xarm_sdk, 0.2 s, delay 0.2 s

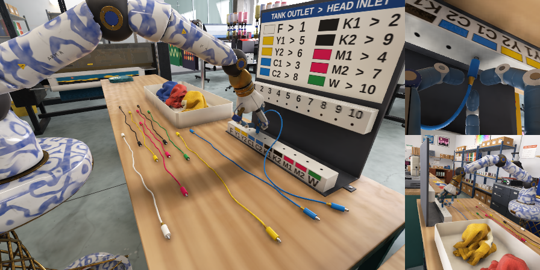R 778 -92 904, 47 0 -88, 12 99 6, 24, tips 0 -20 133, 17 10 133, -17 10 133. Base. Camera 297 -583 1190, 41 80 -44, 88 -47 -3
arm.set_servo_cartesian([778.1, -92.0, 904.5, 176.3, 27.9, 171.6])
arm.set_gripper_position(142)
arm.move_thumb(0.0, -20.2, 132.7)
arm.move_index(16.6, 9.6, 132.9)
arm.move_middle(-17.4, 10.2, 132.8)
base.move(0.0, 0.0, 0.0)

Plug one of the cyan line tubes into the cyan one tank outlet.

arm.set_servo_cartesian([776.7, -94.8, 900.3, 177.4, 18.3, 172.0])
arm.set_gripper_position(145)
arm.move_thumb(0.0, -19.7, 133.2)
arm.move_index(16.6, 9.4, 132.7)
arm.move_middle(-17.4, 10.3, 132.9)
base.move(0.1, 0.1, 0.0)
